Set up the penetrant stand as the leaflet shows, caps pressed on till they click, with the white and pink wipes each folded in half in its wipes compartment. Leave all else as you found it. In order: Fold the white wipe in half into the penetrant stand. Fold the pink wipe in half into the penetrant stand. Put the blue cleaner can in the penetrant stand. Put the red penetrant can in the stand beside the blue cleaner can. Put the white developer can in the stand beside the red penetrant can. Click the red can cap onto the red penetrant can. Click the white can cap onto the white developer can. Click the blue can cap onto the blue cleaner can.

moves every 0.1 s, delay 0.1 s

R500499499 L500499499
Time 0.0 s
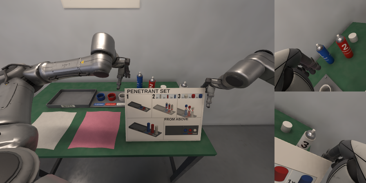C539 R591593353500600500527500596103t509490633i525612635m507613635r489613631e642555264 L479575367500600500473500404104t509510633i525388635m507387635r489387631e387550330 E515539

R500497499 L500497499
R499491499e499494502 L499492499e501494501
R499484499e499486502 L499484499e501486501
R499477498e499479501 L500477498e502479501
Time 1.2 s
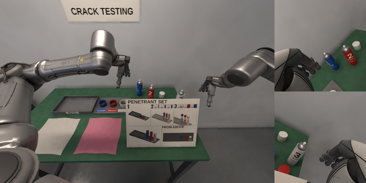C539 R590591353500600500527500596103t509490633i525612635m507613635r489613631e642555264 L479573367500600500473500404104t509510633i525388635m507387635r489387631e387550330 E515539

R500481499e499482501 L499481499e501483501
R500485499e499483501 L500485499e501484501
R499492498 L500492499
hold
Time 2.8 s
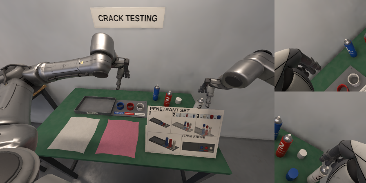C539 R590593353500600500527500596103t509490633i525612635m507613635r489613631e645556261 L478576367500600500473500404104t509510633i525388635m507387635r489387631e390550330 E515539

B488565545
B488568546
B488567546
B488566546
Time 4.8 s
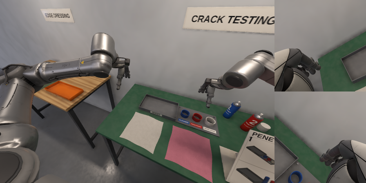C539 R591593353500600500527500596103t509490633i525612635m507613635r489613631e642556264 L479576367500600500473500404104t509510633i525388635m507387635r489387631e387551330 E515539

E490501
E465505
E432510
E403514
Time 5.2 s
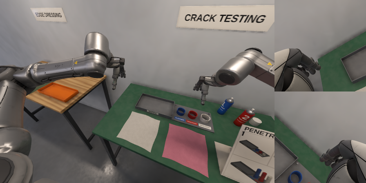C540 R581593359500600500519500598103t509490633i525612635m507613635r489613631e639555275 L468576365500600500481500402104t509510633i525388635m507387635r489387631e379550321 E511539

E388516
E392515
E415512
hold
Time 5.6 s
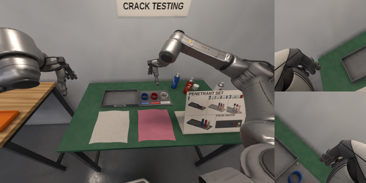C543 R515592383500600500474500597103t509490633i525612635m507613635r489613631e604554333 L411574339500600500526500403104t509510633i525388635m507387635r489387631e350549261 E485543

hold
hold
hold
hold
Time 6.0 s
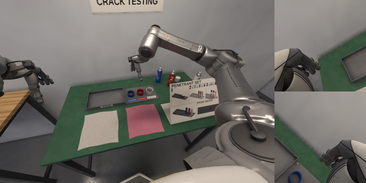C544 R496591385500600500463500593103t509490633i525612635m507613635r489613631e591554345 L399574328500600500537500407104t509510633i525388635m507387635r489387631e348549243 E478544

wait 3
Li498500500m499510500r500504501
Li495500500m498537491r499525498
Li493500500m499559467r499561478
Li494500500m501552450r500564450
Li496500500r502541445
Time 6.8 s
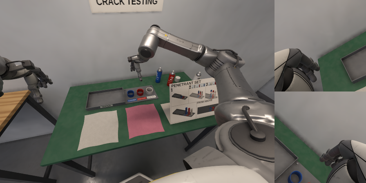C544 R496591385500600500463500593103t509490633i525612635m507613635r489613631e591554345 L398574328500600500537500407088t509510633i520388635m505425626r487416629e348549242 E478544

Lr502511461
Lm501502492r501500485
Lm500501495r500500495
Lm500500496
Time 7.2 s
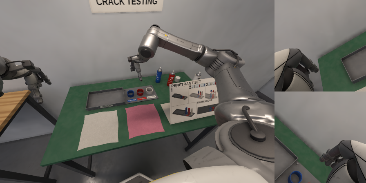C544 R496591385500600500463500593103t509490633i525612635m507613635r489613631e591554345 L398574328500600500537500407073t509510633i516389635m506453584r489456573e348549242 E478544

Ri498500500m499490500r500496501
Ri495500500m498463491r499475498
Ri493500500m499441467r499439478
Ri494500499m501448450r500436450
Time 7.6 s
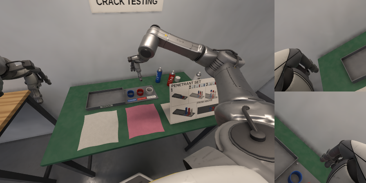C544 R496591385500600500463500593099t509490633i523612635m505599635r488606632e591554345 L398574328500600500537500407073t509510633i516390635m506453580r489457571e348549242 E478544

Rr502459444
Rr502489461
Rm501498492r501500486
Rm500499495r500500496
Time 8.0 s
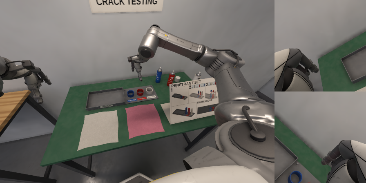C544 R496591385500600500463500593071t509490633i517608636m506548585r489543576e591554345 L398574328500600500537500407073t509510633i516390635m506453580r489457571e348549242 E478544

R499501497t500504501i499500500 L501502499t501496501i500502501
R493508491500501500500t501508501i499497500r500500499 L502511499500501500500t501492501i500506501
R487518485499502500500t502510501i500494500 L503522499499502500500t502490501i500509501
R479528478499503499500t502511500i500491500 L504535500499503500500t502489500i500510500
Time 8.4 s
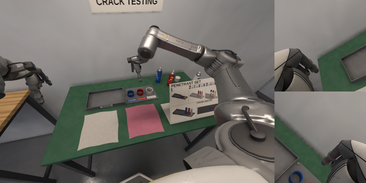C544 R494593383500600500463500593067t509494634i516607636m506547581r489543572e590555346 L399576328500600500537500407068t509506634i517392636m506453580r489457571e347550242 E478544

R473536471498503499500t502509499i500491499 L506546500498503499500t502491500i500510500
R470540467498503499500t502509500i500490500 L507552500498504499500t502491500i500509500
R469541467498504500500t502509500i500490500 L507554500499504499500t502491500i500510500
R469541466498504500500t502510500i500490500 L508555500499504499500t502490500i500509500
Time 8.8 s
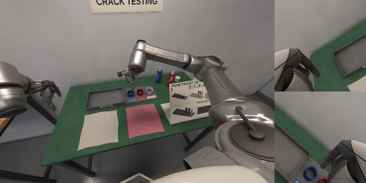C544 R484608372501600497467503594048t511506634i516595635m506547581r489543572e580563349 L401594329501600497532497405049t511494634i517405636m506453580r489457571e348561242 E478544

R470541466498504499500t502510500i500490500e461533502 L508555500498504500500t502490500i500509500
R470541466499504499500t500503500i500496500e460535499 L507555500498504500500t500499500i500501500
R470542467499504500500t500497500 L508555501499504499500t500491499i500510498m500500498r500499499e508531497
R470542467498504500500t500499500i500498500 L508555501499504499500t500502500i500503500m501500500r500499500e509530498
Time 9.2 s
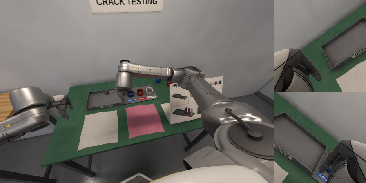C544 R471626358502600494474506596032t513517634i516583636m506547580r489543572e563576350 L404619329501600493526493404033t513483634i517415636m506453580r489457571e351576241 E478544

R470540467498504499500t500502500 L507553501499504500500t500499500m500500501e510530498
R472538469498503499500e461519493 L507550501499503500500t500499500i500502500m500500501r500500501e511528499
R476533473499503500500t501504500e466510494 L506543500499503499500t501486498i501513497m500500498r500500498
R482525480t501509499i501489498m500500499r500500499e475508494 L505531500t500499500i499500500m500501500r500501500
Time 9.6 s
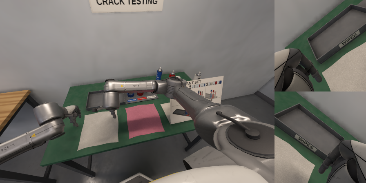C544 R458644344503600491479510597031t513517634i517582636m506547580r489543572e547588347 L407642330501600490521490403030t513483634i517419636m507453580r489456571e355588240 E478544

R489516486499502501500t500499500i500500499e483503497 L504519500500501500500t500501500m500500501
Rt500501500i499502500m500501500r499500500 L503508500i499492501
R501501498500500500500i499506501r500500501
Rm500500501
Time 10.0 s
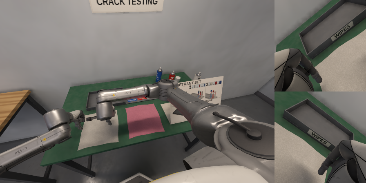C544 R452652338502599490482511598027t513519634i517580635m506547580r489543571e539590346 L409652330502599489518489402027t514480634i516419636m507453580r489457571e358593240 E478544

hold
hold
hold
R501498499 L501498499
R502498499
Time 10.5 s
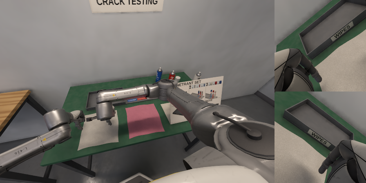C544 R452652338502599490482510598028t514520634i516582636m506547581r489543572e538590346 L409652330502599490519489402028t514480634i516419635m507453581r489457571e358593240 E478544

R502498499
hold
hold
R502510500499500500500 L503509499499501500500
R503521500498500500500 L504520499498501500500
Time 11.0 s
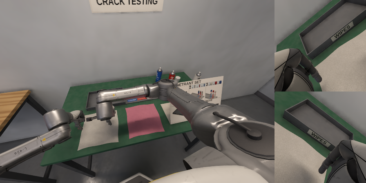C544 R452652338502599490482510598028t514520634i516582636m506547581r489543572e538590346 L408652330502599490519489402028t514480634i516419635m507453581r489457571e357593240 E478544

R503525499498500500500 L504526499498500500500
R503524500498500500500 L503525499498500500500
R502520499 L503520499
R501515499 L501514499500500500500
